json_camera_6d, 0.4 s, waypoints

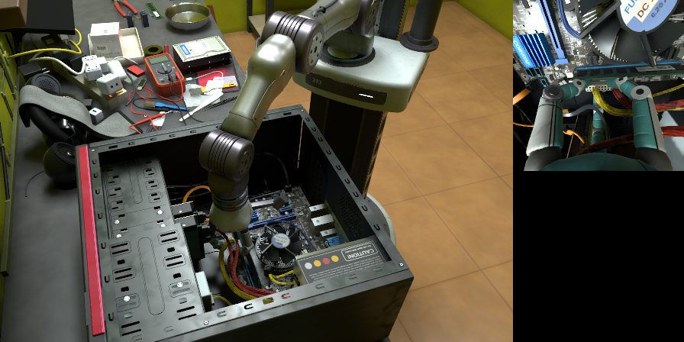R -43 134 871, 1 69 72, -29 69 -66, 24, tips 0 -19 123, 16 9 123, -16 9 123. Camera 745, 1 -72 -70
{"arm": {"position": [-0.043, 0.134, 0.871], "rotation": [0.956, 0.207, -0.208, -0.293, 0.692, -0.660], "gripper": 0.024, "thumb": [0.000, -0.019, 0.123], "index": [0.016, 0.009, 0.123], "middle": [-0.016, 0.009, 0.123]}}

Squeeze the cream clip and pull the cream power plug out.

{"arm": {"position": [-0.044, 0.140, 0.877], "rotation": [0.956, 0.203, -0.212, -0.293, 0.705, -0.646], "gripper": 0.025, "thumb": [0.000, -0.020, 0.123], "index": [0.017, 0.010, 0.124], "middle": [-0.017, 0.009, 0.123]}}
